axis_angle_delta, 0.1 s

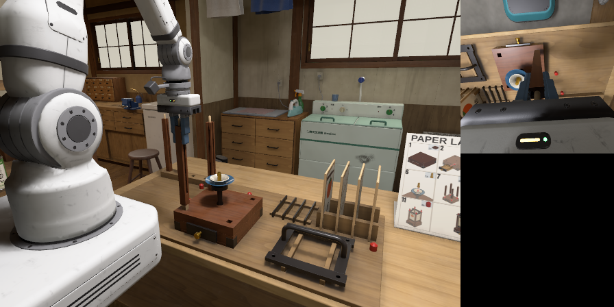R 411 45 291, 0 1 -100, -2 100 1, 19. Base. Camera -166 -444 482, 83 48 -30, 50 -87 -2

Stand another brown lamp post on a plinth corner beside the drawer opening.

position: 0.0 0.0 -0.6; gripper: 0.0
